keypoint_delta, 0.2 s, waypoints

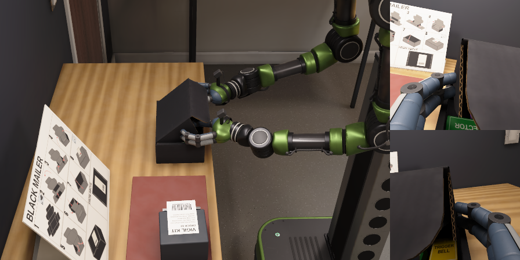R -22 966 1407, -100 7 -1, -1 2 100, 1, tips 0 -11 144, 12 7 144, -12 7 145. L -19 964 1201, -99 7 -8, -8 -7 99, 0, tips 0 10 143, 12 -5 143, -12 -4 145. Base. Camera 1974, 1 62 78, 100 -1 0

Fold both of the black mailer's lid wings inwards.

R500500504500501490499500500t500497500i500502500m500503500 L499503501501501500500501500t500481490i500514494m500515492 B500500500
